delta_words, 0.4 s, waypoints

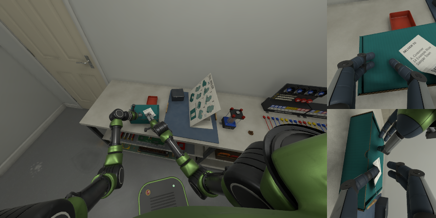R -125 735 492, -53 24 82, -13 -97 20, 20, tips 0 -16 144, 12 21 146, -12 21 147. L -230 750 550, 2 69 72, 96 17 -20, 31, tips 0 25 146, 12 -23 147, -12 -23 147. Base. Head -12 52. Camera 844, 0 79 62, 100 0 0

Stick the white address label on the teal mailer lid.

R right 1 away 5 tipaway 0 open 6t500494501i500500500m500499500 L down 14 near 3 tipnear 1 tipleft 1 open 9t500509503i500500500m500499500 B500500500 E501500
